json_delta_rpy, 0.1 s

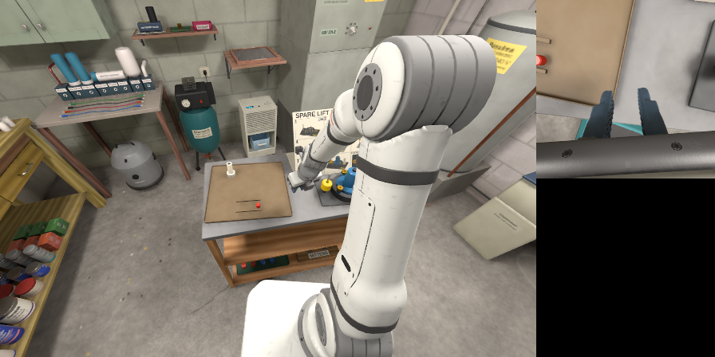R 503 64 131, 25 11 -96, 43 -90 1, 26. Base. Camera 3 155 730, 67 4 -74, 6 -100 0

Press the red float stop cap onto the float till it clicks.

{"arm": {"position": {"x": -1.6, "y": 19.9, "z": -5.9}, "rotation": {"roll": -0.8, "pitch": 1.7, "yaw": 2.0}}}
